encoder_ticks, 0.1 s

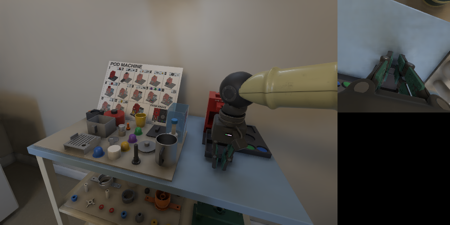R joints 113 60 57 114 -90 -70 54, 695 -327 35, 12 -1 -99, 3 100 0, 15. Torso joints 548. Camera 280 -238 341, 91 18 -38, 22 -97 7
3338,2731,2698,3347,1021,1252,2660,15,548

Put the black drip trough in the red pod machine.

3337,2728,2697,3342,1019,1255,2659,7,548
